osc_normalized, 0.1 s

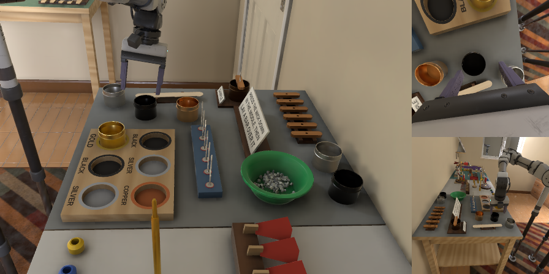R 536 0 79, -14 -19 -97, -99 4 13, 80. Base. Camera 647 -869 529, 6 82 -57, 100 -5 5

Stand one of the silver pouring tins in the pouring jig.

[-0.072, 0.056, -0.003, -0.080, -0.012, -0.032, -0.46, 0.000, 0.000, 0.000]
